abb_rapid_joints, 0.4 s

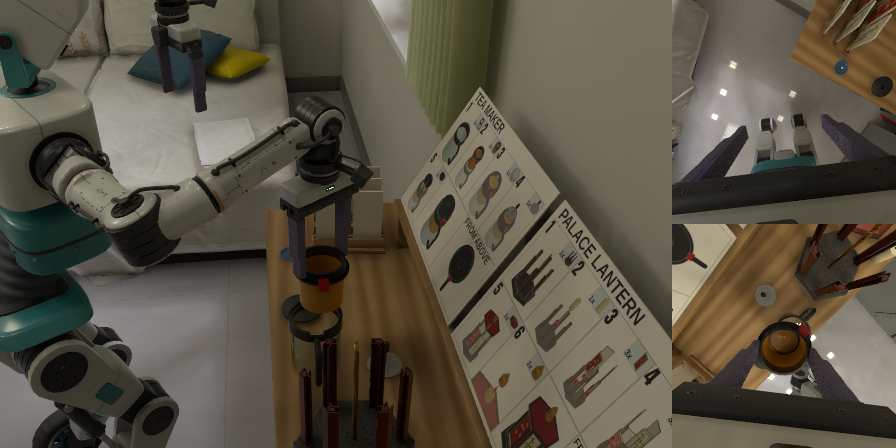R joints 39 103 -21 89 101 -108 -97, 306 -593 237, 0 0 -100, -100 -2 0, 83. L joints 133 2 -95 77 -47 97 -105, 370 -48 340, 0 0 -100, 0 -100 0, 128. Torso joints 334. Base. Camera -274 -1300 926, 54 63 -56, 76 -65 0
T_ROB_R: MoveAbsJ [38.9,103.1,-21.4,89.2,100.5,-108.2,-96.7], vmax, fine, tool0;
T_ROB_R: g_MoveTo 83.0;
T_ROB_L: MoveAbsJ [133.2,2.4,-95.4,76.5,-47.2,96.9,-105.3], vmax, fine, tool0;
T_ROB_L: g_MoveTo 128.0;
Set_torso [334.2];
Set_base [0.0,0.0,0.0];

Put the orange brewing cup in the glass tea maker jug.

T_ROB_R: MoveAbsJ [45.6,109.4,-38.4,93.9,104.3,-97.7,-99.1], vmax, fine, tool0;
T_ROB_R: g_MoveTo 73.0;
Set_base [-0.2,0.0,0.0];
